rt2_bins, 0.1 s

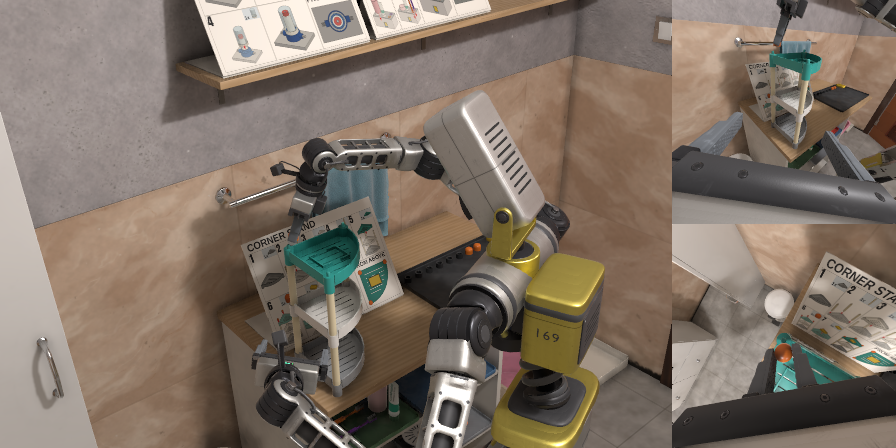R 542 48 376, 32 13 -94, 38 -92 0, 23. L 356 320 293, 48 -84 -24, -88 -45 -17, 110. Base. Camera -363 1192 1171, 50 -73 -47, -84 -54 -6

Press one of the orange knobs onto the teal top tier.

0 131 129 127 128 128 128 254 128 128 128 128 128 128 0 128 128 128
